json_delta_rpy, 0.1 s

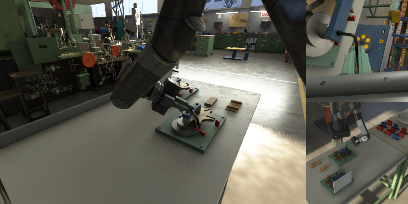R 539 -15 122, -35 -80 -49, -18 -45 87, 4. Base. Camera 171 309 376, 81 -40 -43, -45 -89 -1

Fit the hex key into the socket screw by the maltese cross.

{"arm": {"position": {"x": 0.1, "y": 0.3, "z": 1.9}, "grip": 0.00}}
